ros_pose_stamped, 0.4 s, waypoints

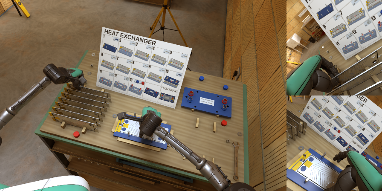R 519 -78 95, -3 11 -99, 100 6 -2, 88, tips 15 -4 125, 24 98 126, 7 101 125, -10 40 64, -22 41 56. L 628 267 97, -1 0 -100, -100 -3 1, 0, tips 15 -39 123, 23 -52 125, 6 -53 125, -10 -40 64, -21 -39 58. Base. Camera 85 -162 907, 58 13 -81, 26 -97 4
right_pose: {position: {x: 0.5193, y: -0.0776, z: 0.0946}, orientation: {x: -0.685, y: -0.726, z: -0.030, w: 0.048}}
right_gripper: {position: 0.0884}
right_thumb: {thumb_x: 0.0152, thumb_y: -0.0041, thumb_z: 0.1245}
right_index: {index_x: 0.0237, index_y: 0.0979, index_z: 0.1256}
right_middle: {middle_x: 0.0066, middle_y: 0.1006, middle_z: 0.1254}
right_ring: {ring_x: -0.0102, ring_y: 0.0404, ring_z: 0.0636}
right_little: {little_x: -0.0221, little_y: 0.0410, little_z: 0.0560}
left_pose: {position: {x: 0.6285, y: 0.2675, z: 0.0973}, orientation: {x: 0.717, y: -0.697, z: -0.003, w: 0.003}}
left_gripper: {position: 0.0000}
left_thumb: {thumb_x: 0.0151, thumb_y: -0.0392, thumb_z: 0.1235}
left_index: {index_x: 0.0231, index_y: -0.0522, index_z: 0.1250}
left_middle: {middle_x: 0.0056, middle_y: -0.0525, middle_z: 0.1247}
left_ring: {ring_x: -0.0095, ring_y: -0.0403, ring_z: 0.0644}
left_little: {little_x: -0.0215, little_y: -0.0393, little_z: 0.0583}
base: {forward: 0.0000, left: 0.0000, turn_left: 0.000}

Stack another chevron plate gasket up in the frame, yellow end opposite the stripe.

right_pose: {position: {x: 0.5153, y: -0.0604, z: 0.1547}, orientation: {x: -0.468, y: -0.862, z: 0.140, w: -0.134}}
right_gripper: {position: 0.0891}
right_thumb: {thumb_x: 0.0152, thumb_y: -0.0050, thumb_z: 0.1246}
right_index: {index_x: 0.0234, index_y: 0.0989, index_z: 0.1256}
right_middle: {middle_x: 0.0066, middle_y: 0.0991, middle_z: 0.1254}
right_ring: {ring_x: -0.0103, ring_y: 0.0407, ring_z: 0.0649}
right_little: {little_x: -0.0221, little_y: 0.0410, little_z: 0.0571}
left_pose: {position: {x: 0.6276, y: 0.2651, z: 0.1541}, orientation: {x: 0.717, y: -0.697, z: -0.003, w: 0.003}}
left_thumb: {thumb_x: 0.0202, thumb_y: -0.0723, thumb_z: 0.1050}
left_index: {index_x: 0.0195, index_y: -0.0370, index_z: 0.1174}
left_middle: {middle_x: 0.0043, middle_y: -0.0354, middle_z: 0.1154}
left_ring: {ring_x: -0.0095, ring_y: -0.0403, ring_z: 0.0601}
left_little: {little_x: -0.0209, little_y: -0.0393, little_z: 0.0545}
base: {forward: -0.0001, left: 0.0002, turn_left: 0.000}
